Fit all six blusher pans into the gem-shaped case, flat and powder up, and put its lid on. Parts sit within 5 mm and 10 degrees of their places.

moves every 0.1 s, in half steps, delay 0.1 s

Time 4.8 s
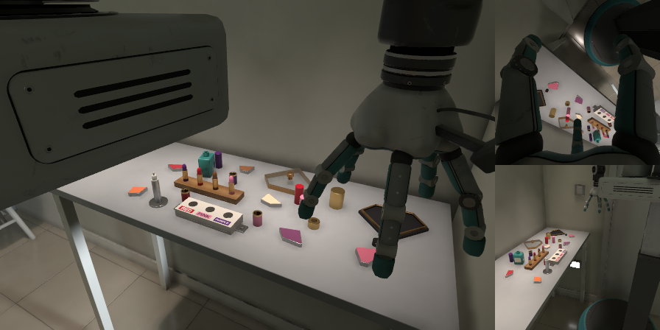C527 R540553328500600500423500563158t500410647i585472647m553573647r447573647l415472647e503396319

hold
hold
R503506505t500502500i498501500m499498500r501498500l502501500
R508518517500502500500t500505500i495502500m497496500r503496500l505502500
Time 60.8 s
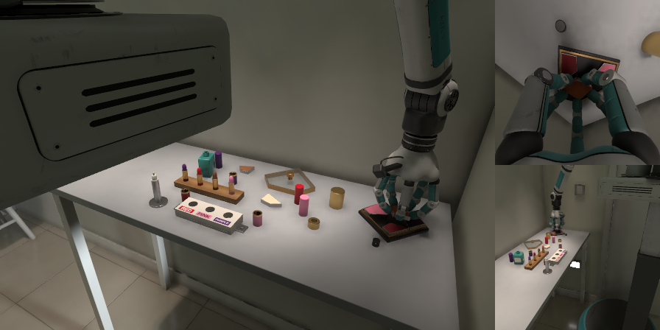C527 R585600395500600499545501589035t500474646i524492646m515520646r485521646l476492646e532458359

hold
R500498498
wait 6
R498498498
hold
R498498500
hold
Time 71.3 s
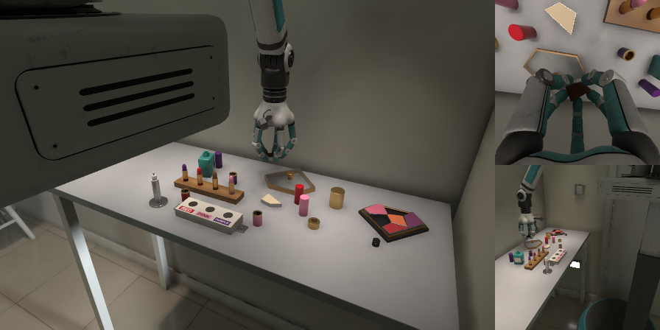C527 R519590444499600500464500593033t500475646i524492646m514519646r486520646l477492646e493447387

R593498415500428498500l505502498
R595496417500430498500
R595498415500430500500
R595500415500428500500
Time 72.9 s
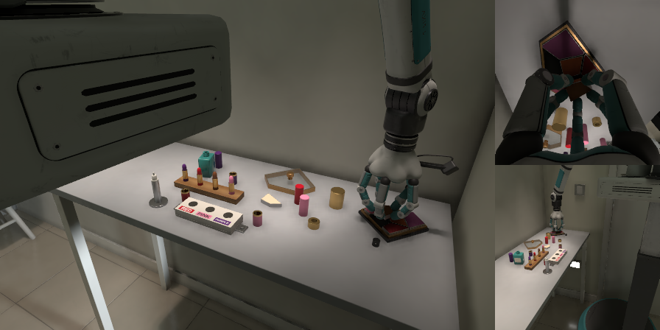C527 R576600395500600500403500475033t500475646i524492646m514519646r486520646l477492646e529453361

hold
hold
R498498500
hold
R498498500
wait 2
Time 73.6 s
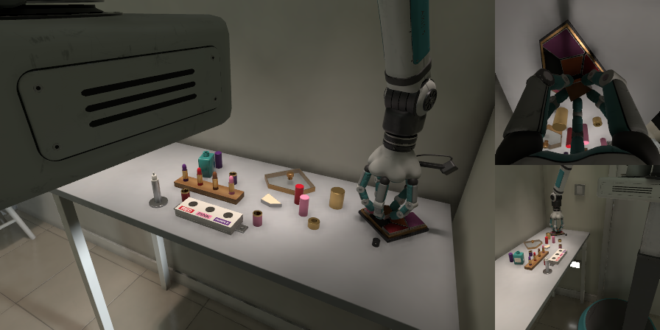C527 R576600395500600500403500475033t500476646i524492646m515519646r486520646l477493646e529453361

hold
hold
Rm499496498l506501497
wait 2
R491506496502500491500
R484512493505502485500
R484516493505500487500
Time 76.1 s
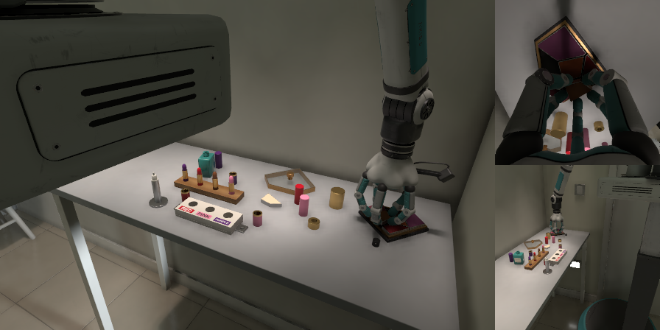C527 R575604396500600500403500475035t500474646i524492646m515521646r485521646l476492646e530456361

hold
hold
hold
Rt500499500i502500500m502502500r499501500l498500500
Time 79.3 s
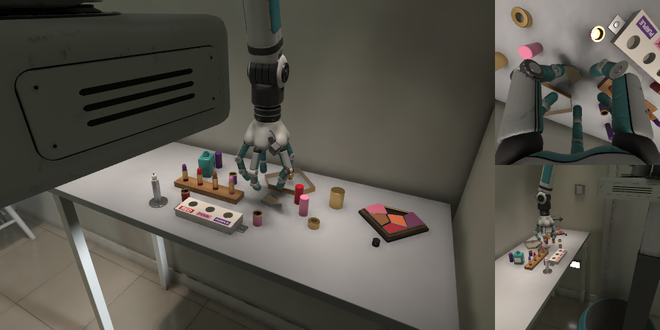C527 R511592418500600499433500574074t500455647i542486647m527537646r473536646l457486647e494436382

hold
R501498496
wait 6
R502506498t500504500i497501500m498498500r502498500l504501500
R502516498t500505500i496501500m497496500r503496500
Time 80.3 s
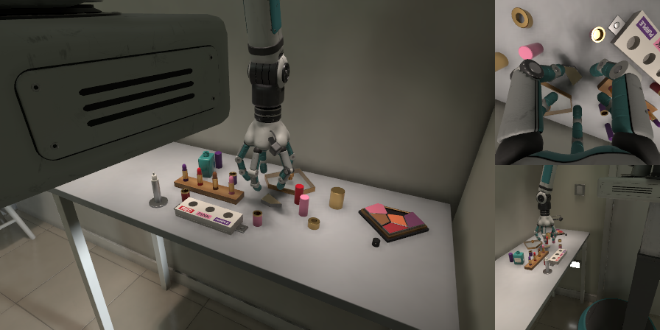C527 R511592418500600499433500574074t500455647i542486647m527537646r473536646l457486647e494436382

R502532498t500504500
R502544498502502500500t500503499i496501499m498497499r502497499l505502499
R501552496t500501500i499500500m499499500r501499500l501501500
R501550496
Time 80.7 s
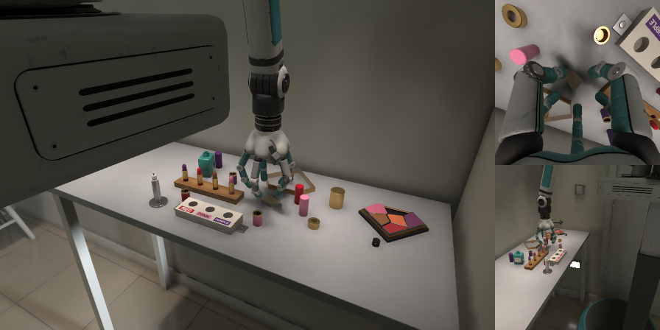C527 R511599418500600500433500574065t500460647i539487646m524533646r476533646l462487647e496442384

R499536496500500500500t500499500
R500520498
R500508500
hold
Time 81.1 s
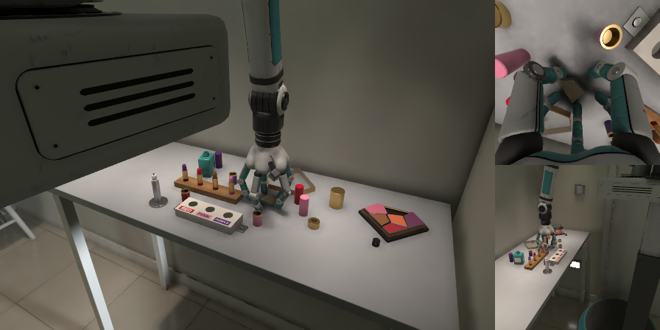C527 R511607418500600500433500575064t500460646i538487647m523533646r476532646l462488647e497449386

hold
Rt500501500i499501500m500499500r501499500l502500500
Rt500504500i495502500m498496500r503496500l505501500
Rt500508500i492503500m496493500r505493500
Ri495502500m497497500r503496500l505502500
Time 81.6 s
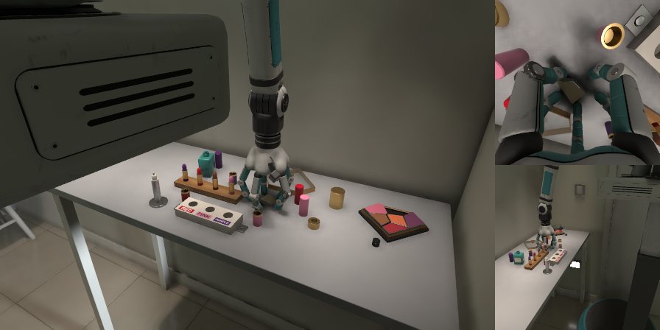C527 R511608418500600500433500575060t500462646i536488647m523531646r478530646l465488647e497449386

Ri495502500m497497500r503496500l505502500
Rt500504500i496501500m497497500r502497500
Rt500502499i495501498m497496498r503496498l504501498
Rt500503499i495502498m497495498r504495498l505501498
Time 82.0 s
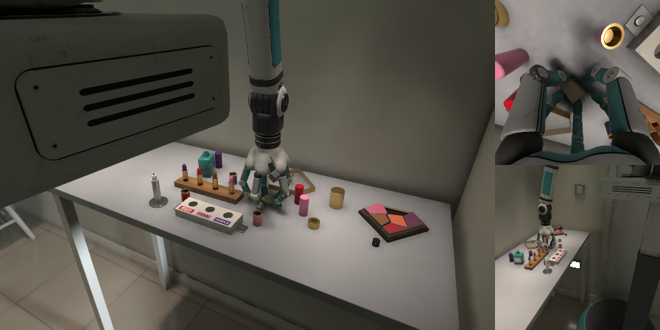C527 R511608418500600500433500575049t500468647i530490647m519526646r481527647l470490647e497449386

Rt500505499i494502498m497495499r504494498l506502498
Rt500505499l504502499
Rm499498500r501494499l503501499
Ri499500500
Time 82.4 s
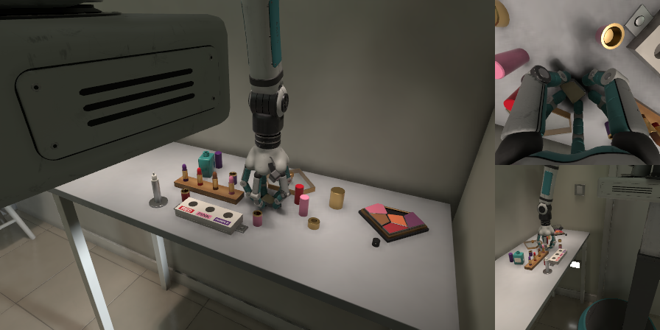C527 R511608418500600500433500575043t500469646i524492644m516521645r483526646l472491646e497449386

hold
hold
R500486498
R502470498
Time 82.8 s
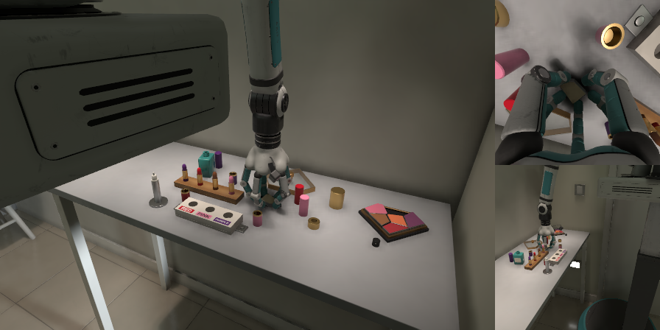C527 R511608418500600500433500575043t500469646i524492644m516521645r483526647l472491646e497449386

R504444497
R513424495500498500500
R550432485500490500500r500493498l503500499
R591452477500482500500
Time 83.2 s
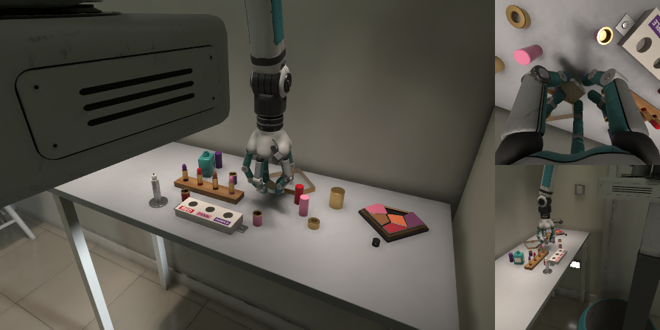C527 R513595418500600500432500573043t500469646i524492644m516521645r483526647l472491646e496440383

R617476471500476500500
R623488472500474500500
R620496469500476500500
R621496471500476500500
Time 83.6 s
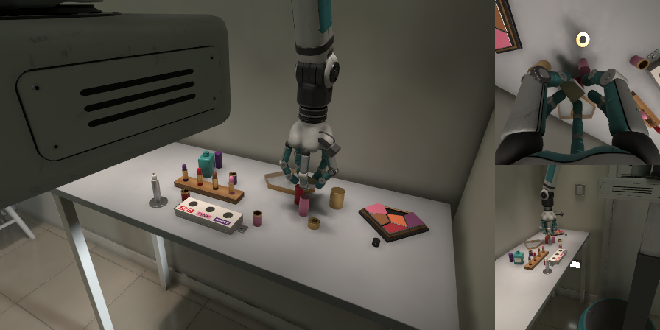C527 R538591412500600500421500561043t500469647i524492644m516521645r482525647l472491646e508438375

R620498469500474500500
R623500470500474498500
R623504470500476498500
R619510471500476498500
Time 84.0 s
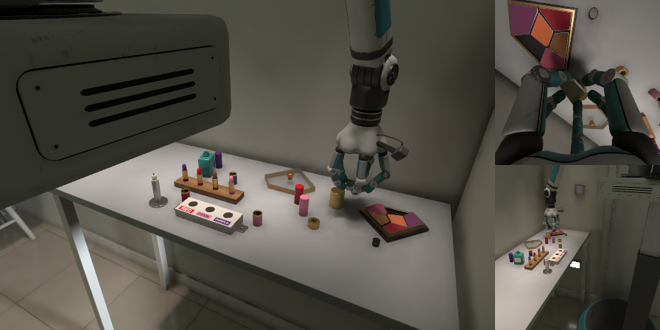C527 R564591406499600500411500545043t500469647i524492644m516521645r482525647l472491646e520444367

R601522475500480500500
R577534480500484500500
R545534489502490498500
R517528494
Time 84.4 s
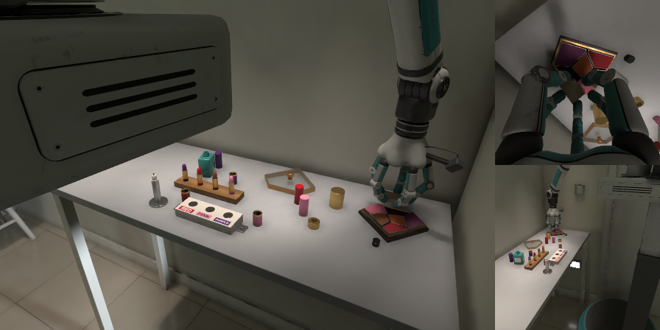C527 R584597401499600500405499532043t500469647i524492644m516521645r482525647l472491646e530456361

R504514497
hold
hold
hold
hold
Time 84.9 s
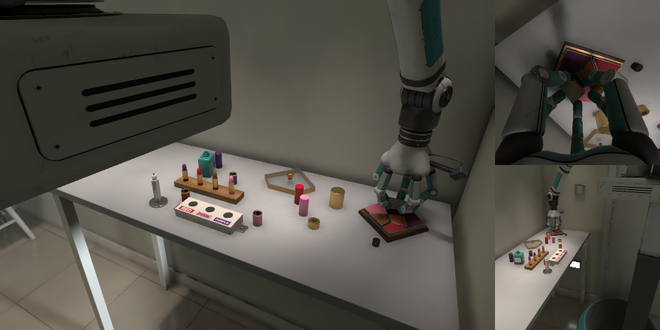C527 R585600401500600500405500531043t500469647i524492644m516521645r482525647l472491646e531460361

R498498500
R496498501
hold
hold
Rl502501500
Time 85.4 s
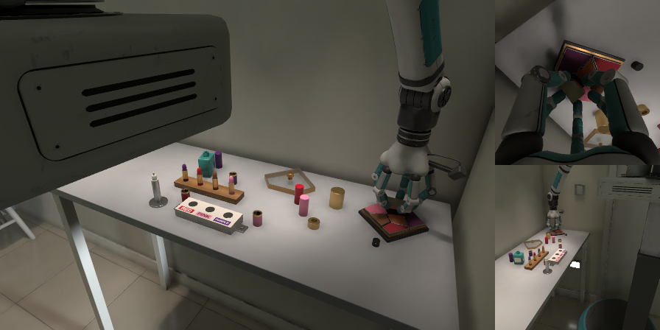C527 R585600401500600500405500531043t500469647i524492644m516521645r482525647l472491646e531460361

hold
hold
hold
hold
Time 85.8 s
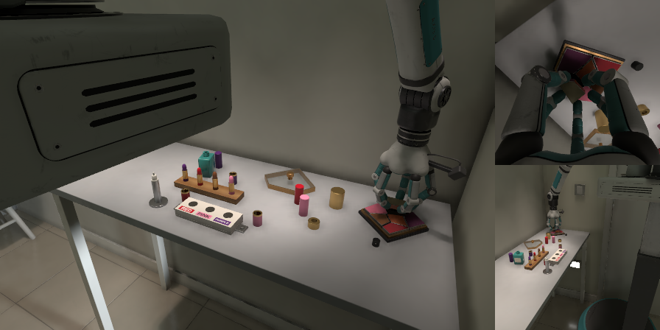C527 R585600401500600500405500531043t500469647i524492644m516521645r482525647l472491646e531460361

Ri501500500m500501500
Rr501494498l502500499
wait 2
R500506500500496500500
R501512504500494500500i499500500m500499500l503501499
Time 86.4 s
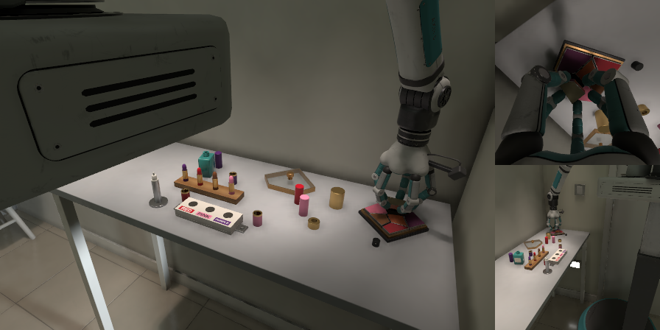C527 R585600401500600500405500531044t500469647i524492645m516522645r482525647l472490646e531460361

R501516504
R500514502500498500500
R500508498500498500500
R500502498
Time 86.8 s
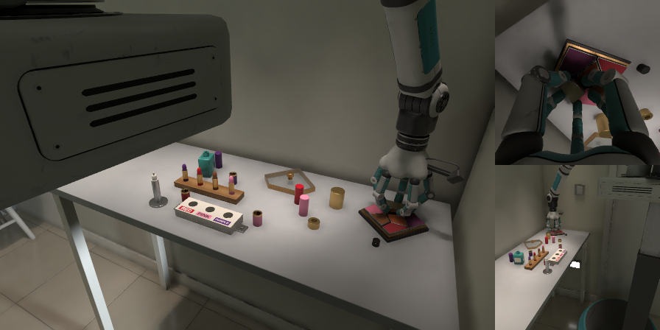C527 R585603402500600500404500528043t500469647i524492645m516521645r482525647l472490646e531464362

R497500495
R494498491
R494498491
Rt500503499i501500500m500501500r501495498l502501499
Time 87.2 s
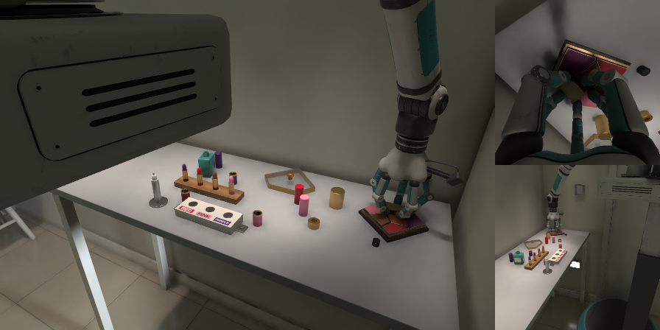C527 R585604401500600500404500528043t500469647i523492644m516521645r481525647l472490646e531464361

Rt500501500i501500500m500501500r500498500l501500500
Rt500499500r500501500l499500500
Rm501500500
Rt500499500i501500500m501501500r499501500l499500500
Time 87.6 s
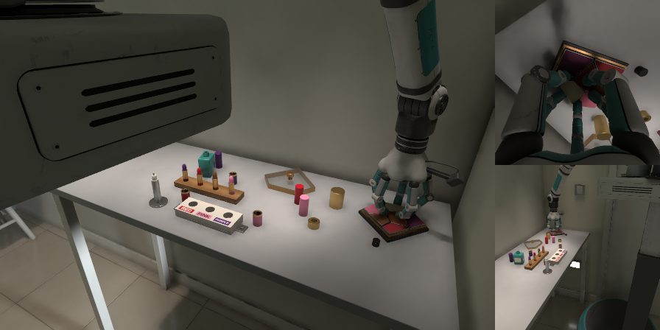C527 R585604401500600500404500528045t500467647i524492645m516522645r481526647l471490647e531463361

Rt500499500i502499500l499499500
Rt500497500i503499500m502503500r497503500l497499500
Rt500492500i509497501m505507501r495506500l494498500
Rt500493500i510497502m506508502l494498500
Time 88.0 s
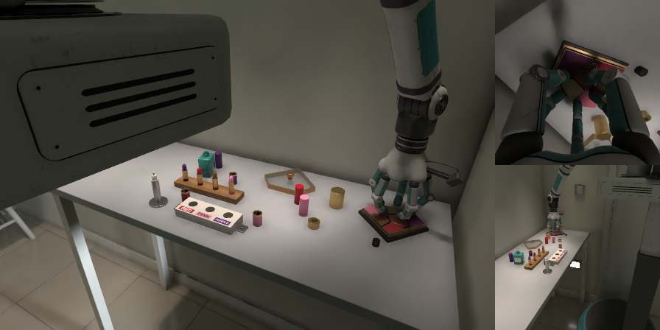C527 R585604401500600500404500528049t500465647i526491645m517523645r480528647l469489647e531464361

Ri509497502m505507501l495499500
Rt500499500m503504501
hold
Rt500501500i502499500
Rm500501500
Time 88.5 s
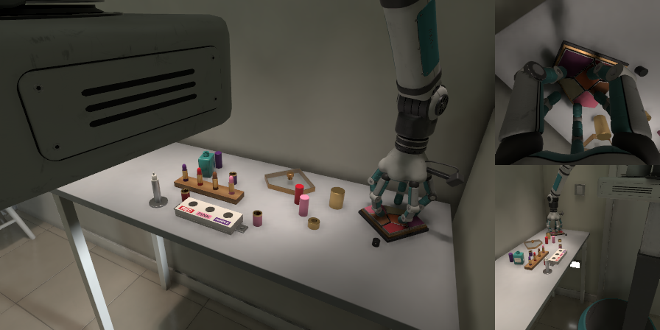C527 R585604401500600500404500528063t500460647i537488647m523531647r476532647l463488647e531464361

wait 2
R500486498
R496472501t500499500i501500500m501501500r499502500l498499500
R484452512t500495500i505499500m503504500r497504500l495498500
R462442524m504505500l495498500
